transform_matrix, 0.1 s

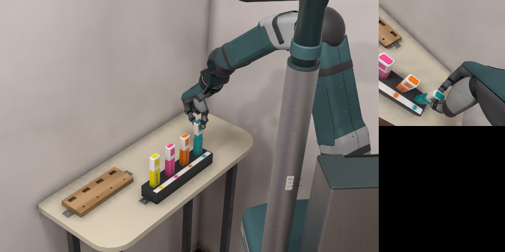R 494 262 141, -8 -18 -98, 76 62 -17, 7, tips 15 31 124, 16 60 125, 6 44 69. Base. Camera -905 455 1083, 82 -10 -56, -10 -99 3
matrix: -0.641 0.764 -0.077 0.494 0.763 0.622 -0.178 0.262 -0.089 -0.173 -0.981 0.141; gripper: 0.007; thumb: 0.015 0.031 0.124; index: 0.016 0.060 0.125; middle: 0.006 0.044 0.069
base: 0.000 0.000 0.000

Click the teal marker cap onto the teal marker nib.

matrix: -0.641 0.763 -0.076 0.496 0.762 0.623 -0.177 0.261 -0.088 -0.171 -0.981 0.131; gripper: 0.000; thumb: 0.015 0.034 0.123; index: 0.016 0.057 0.124
